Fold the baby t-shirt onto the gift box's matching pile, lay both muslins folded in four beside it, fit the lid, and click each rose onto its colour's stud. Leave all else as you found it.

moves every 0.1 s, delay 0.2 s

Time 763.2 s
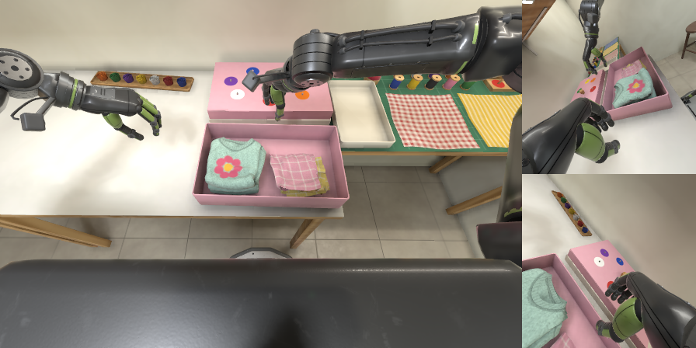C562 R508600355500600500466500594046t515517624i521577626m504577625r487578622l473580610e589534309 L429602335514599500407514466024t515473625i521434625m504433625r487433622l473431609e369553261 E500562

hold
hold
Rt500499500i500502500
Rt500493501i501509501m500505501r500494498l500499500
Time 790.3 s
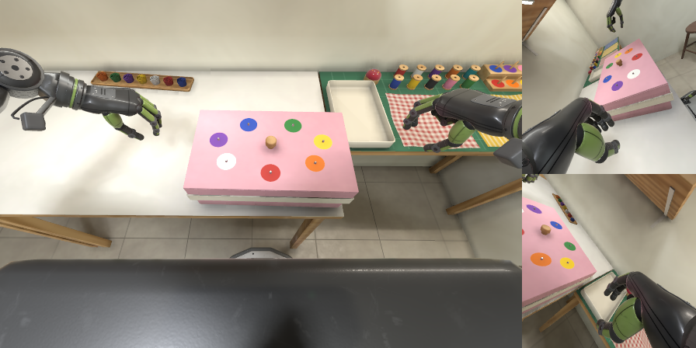C562 R585585318499598519460482590043t515518624i524576625m506576625r490540566l479539559e632557225 L429601335514599500407514467024t515473625i521434625m504433625r487433622l473431609e368553262 E500562

R526501494503506501500
R522501495502505501500
R518500496502504500500
R515500497502504500500e494509492
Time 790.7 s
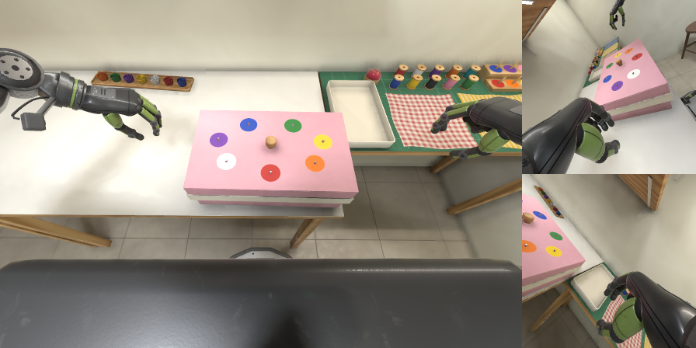C562 R598585316499597524469477592043t515518624i524576625m506576625r490540566l479539559e628562214 L429602335514599500407514467024t515473625i521434625m504433625r487433622l473431609e368553262 E500562

R512500497501503500500e496507493
R509500498501502501500e497504495
hold
R501499499
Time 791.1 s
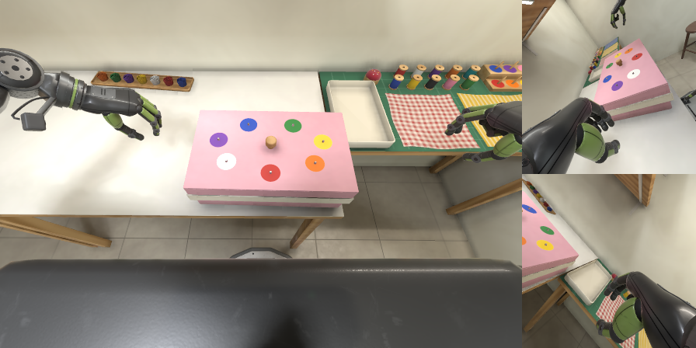C562 R604585314500597526473475593043t515518624i524576625m506576625r490540566l479539559e625565209 L429601335514599500407514467024t515473625i521434625m504433625r487433622l473431609e368552262 E500562

hold
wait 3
R499500501
hold
hold
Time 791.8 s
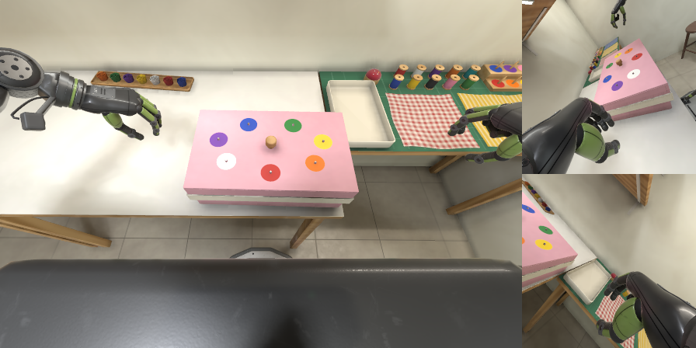C562 R604585314499597526474475593043t515518624i524576625m506576625r490540566l479539559e625566208 L429601335514599500407514467024t515473625i521434625m504433625r487433622l473431609e368553262 E500562

hold
B500503497
B499510489
B498521476
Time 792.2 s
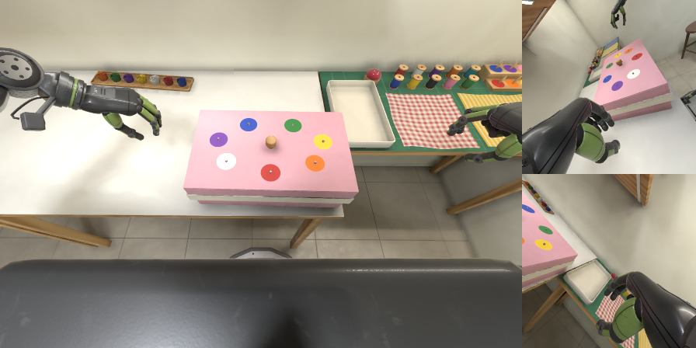C562 R604586314499597526474475593043t515518624i524576625m506576625r490540566l479539559e625566209 L429601335514599500407514467024t515473625i521434625m504433625r487433622l473431609e368553262 E500562

B497533464
B496544453
B496551445
B496557438
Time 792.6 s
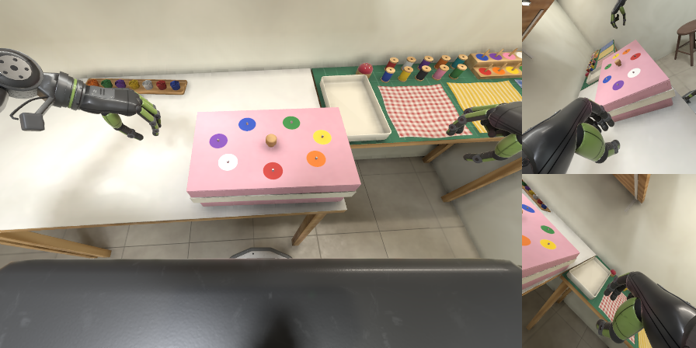C562 R603586314499597526474475593043t515518624i524576625m506576625r490540566l479539559e626566211 L428601335514599500407513466024t515473625i521434625m504433625r487433622l473431609e368553259 E500562

B496561435
B496563432
B496561433
B496558436
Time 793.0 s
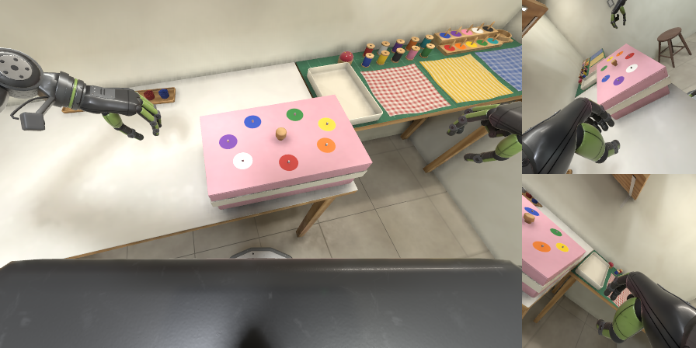C562 R604586314499596526474474593043t515518624i524576625m506576625r490540566l479539559e628566213 L429601335514599501407514467024t515473625i521434625m504433625r487433622l473431609e371553259 E500562

B497553443
B497546451
B497536461
B497526471
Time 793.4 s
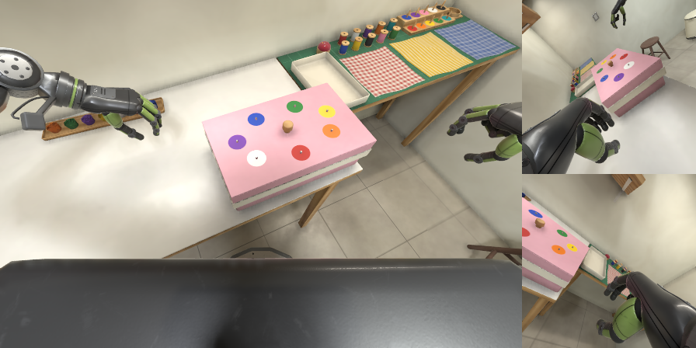C561 R605585314500596526474474593043t515518624i524576625m506576625r490540566l479539559e629566212 L430601335514599501407514467024t515473625i521434625m504433625r487433622l473431609e371553260 E500562

B499514484
hold
hold
hold
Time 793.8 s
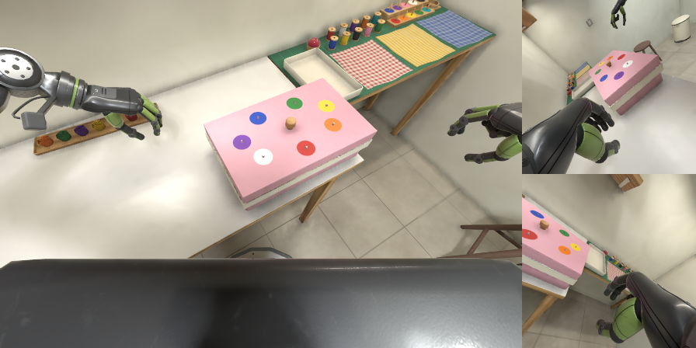C562 R605585314500596526474474593043t515518624i524576625m506576625r490540566l479539559e626566209 L430601335515599501407514467024t515473625i521434625m504433625r487433622l473431609e370553262 E500562

hold
hold
hold
hold
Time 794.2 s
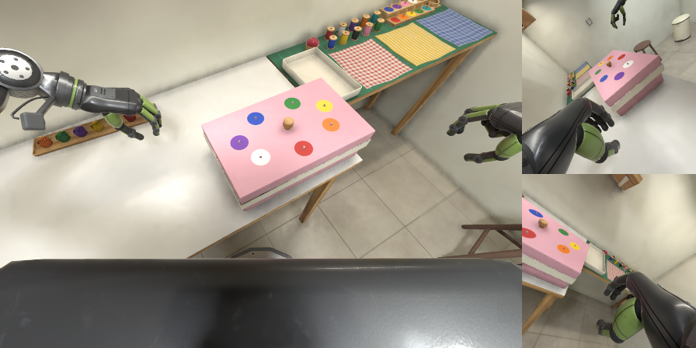C562 R604586314499597526474475593043t515518624i524576625m506576625r490540566l479539559e624566209 L429601335514599500407513467024t515473625i521434625m504433625r487433622l473431609e368553262 E500562

hold
hold
Lt500503501i500495502m500498501
Lt499514502i501484503m500489502r501509495l501505499
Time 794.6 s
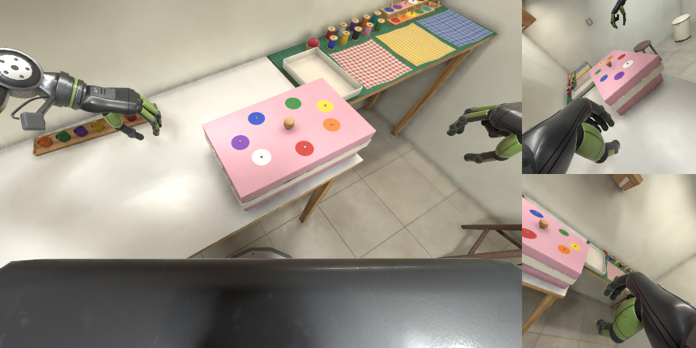C562 R604585314499597526474475593043t515518624i524576625m506576625r490540566l479539559e625566209 L429601335514599500407514466024t515473625i521434625m504433625r487433622l473431609e368553262 E500562

Lt500528501i502471501m501475502r502525476l504520490
Lt500533498i502470498m502467500r502525459l507530471
Lt501525496i502479496m502473498r502513456l505523460
Lt500513497i501490497r500503474l501508464
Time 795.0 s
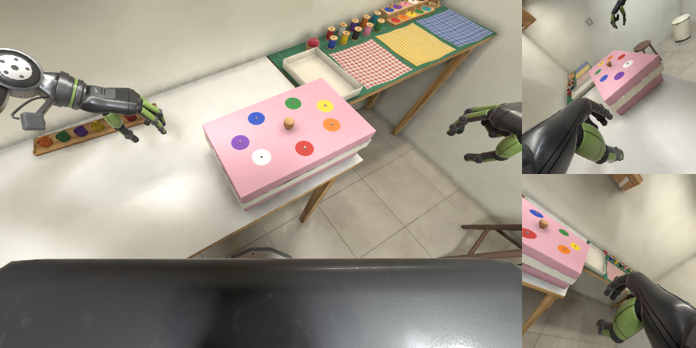C562 R604585314499597526474475593043t515518624i524576625m506576625r490540566l479539559e625566209 L429601335514599500407514466067t515494627i522410628m505415628r489453605l476446602e368553262 E500562

Lr500499488l500499481
Lr500500495l500499495
Lr500499497l500500498
Ll500500499
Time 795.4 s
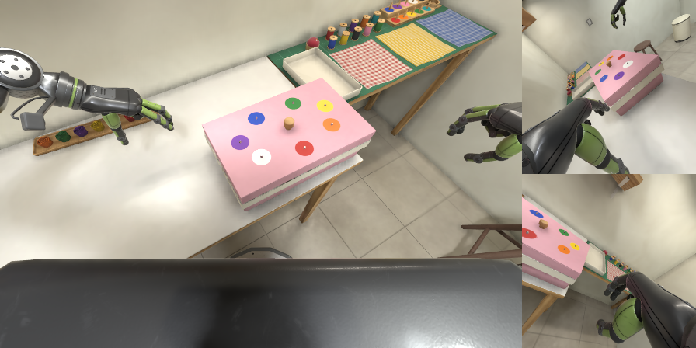C562 R604585314499597526474475593043t515518624i524576625m506576625r490540566l479539559e625566209 L429601335514599500407514467096t515512623i524395624m506394625r490460568l479461561e368553262 E500562

Lt500495501i500503501m500502500
L499500501500499500500t500483501i500516501m500512500
L498500503500497500500
L496500504500495501500t500488500i500512500m500512500
L496499505499494501500t500487500i500512500m500512500
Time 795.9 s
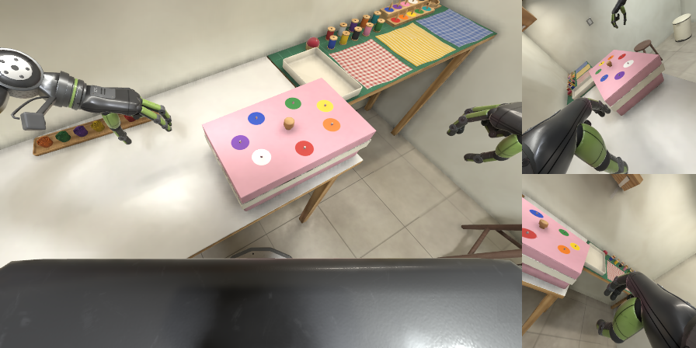C562 R604585314499597526474475593043t515518624i524576625m506576625r490540566l479539559e625566209 L429601336514599501407514466082t515501624i524406626m506402625r490460566l478461560e368553262 E500562

L495499507499492501500t500492500i500513500m500512500
L494500509500491501500t500493500i500506500m500512500
L493500510500490501500t500496500i500504500m500505500
L493500511499488501500m500505500
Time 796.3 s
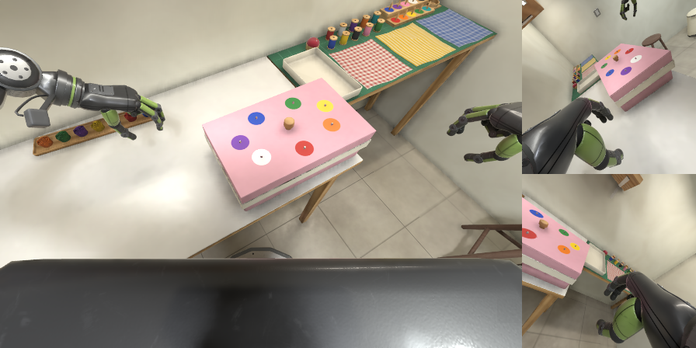C562 R604585314499597526474475593043t515518624i524576625m506576625r490540566l479539559e625566209 L427602338513599501411512456053t515488624i524421625m506417625r490460566l478461560e368552261 E500562

L492500511499487501500t500501500i500501500m500501500
L491500513499486502500t500496500i500503500m500504500r500500499l500500499
L490501515499484502500t500499500i500501500m500501500
L490501516499483502500t500492499i500504499m500504499
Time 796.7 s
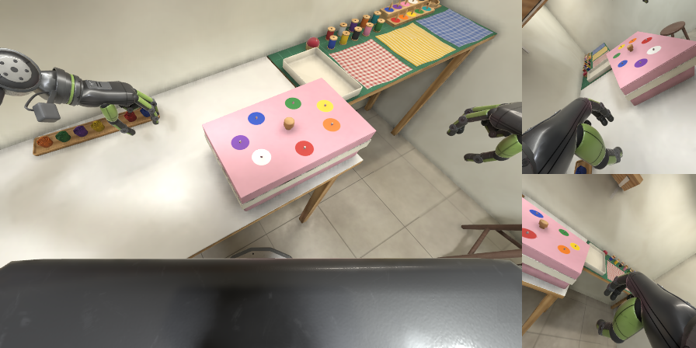C562 R604585314499597526474475593043t515518624i524576625m506576625r490540566l479539559e625566209 L424602343511599502420510441047t515485624i524423625m506422625r490460566l478461560e368552261 E500562

L489501516499482502500t500499500i500499500m500499500r500500501l501500500
L489501517499482503500t500501500m500499500
L489502517499481503500
L489502517499481502500
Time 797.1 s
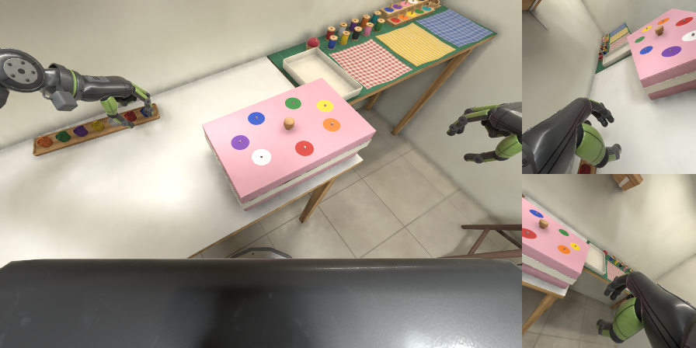C562 R604585314499597526474475593043t515518624i524576625m506576625r490540566l479539559e625566209 L419603350508600502438506422041t515480624i524425625m506424625r490460566l479461559e369552262 E500562

L490502517499481502500
L490503516499481503500
L490504516499482503500
L490504516499483502500e505499513
